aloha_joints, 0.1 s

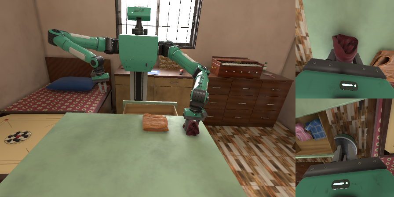R joints 110 58 -125 130 -90 62 -112, 432 -230 894, 1 15 -99, 1 -99 -15, 22. L joints 66 35 -67 60 72 -85 21, 738 338 797, 1 -7 -100, 0 -100 7, 44. Torso joints 603. Base. Camera 1516 68 1320, -92 2 -40, 0 100 4
[1.147, 0.618, -1.166, 1.045, 1.258, -1.483, 0.363, 0.40, 1.919, 1.007, -2.176, 2.272, -1.578, 1.075, -1.950, 0.20, 0.603, 0.000, 0.000, 0.000]

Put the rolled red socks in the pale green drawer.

[1.146, 0.619, -1.165, 1.046, 1.257, -1.482, 0.363, 0.40, 1.920, 1.007, -2.176, 2.272, -1.578, 1.075, -1.949, 0.20, 0.603, 0.000, 0.000, 0.000]
